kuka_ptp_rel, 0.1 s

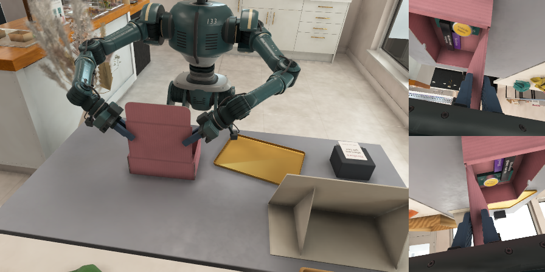R joints 76 34 -82 56 -51 69 -84, 594 -132 172, 0 76 -65, -100 -5 -5, 17. L joints 74 30 -80 66 -60 58 -68, 587 56 171, 6 -76 -65, 100 4 4, 16. Torso joints 409. Base. Camera 1355 222 720, -82 -12 -56, -16 99 3

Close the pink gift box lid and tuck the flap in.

R: PTP_REL {A1 -0.07, A2 -0.09, A3 0.08, A4 -0.24, A5 0.13, A6 0.23, A7 -0.18}
R: GRIP(13.7)
L: PTP_REL {A1 -0.07, A2 -0.19, A3 0.13, A4 -0.41, A5 0.26, A6 0.21, A7 -0.07}
L: GRIP(15.7)
